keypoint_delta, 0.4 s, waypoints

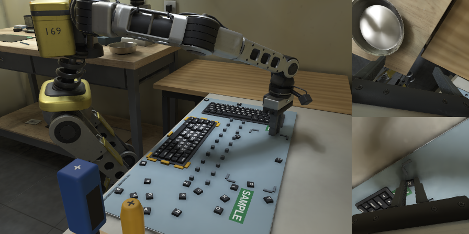R 312 432 813, 0 100 0, -68 0 -74, 18. L -175 216 1403, 0 100 0, 98 0 -19, 110. Base. Camera 452, 0 43 90, 100 0 0

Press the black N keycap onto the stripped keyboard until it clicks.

R500497500497499497503499504 L500500500
